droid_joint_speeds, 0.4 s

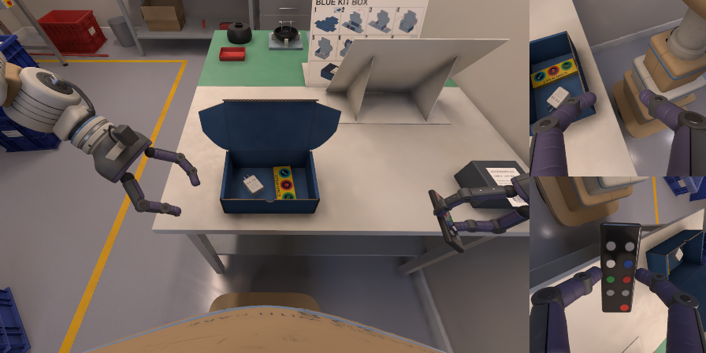R joints 30 95 -25 126 -66 32 59, 266 -341 967, 5 57 -82, 28 78 56, 36, tips 0 -26 145, 0 27 147. L joints 94 56 -92 115 -54 36 142, 305 150 987, -25 -70 -67, -94 34 0, 49, tips 0 33 146, 0 -33 147. Torso joints 482. Base. Head 0 54. Camera 94 -1 1341, 58 0 -81, 0 -100 0

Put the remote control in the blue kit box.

[1.36, -1.14, -1.02, -0.38, -0.70, -0.29, 0.13, 0.83, 0.000, 0.000, 0.000, 0.000, 0.000, 0.000, 0.00, 0.00, 0.00, 0.01, 0.00, 0.00, 0.00, 0.61, 0.000, 0.000, 0.000, 0.000, 0.000, 0.000, 0.001, 0.000, 0.000, 0.000, 0.00, 0.00]
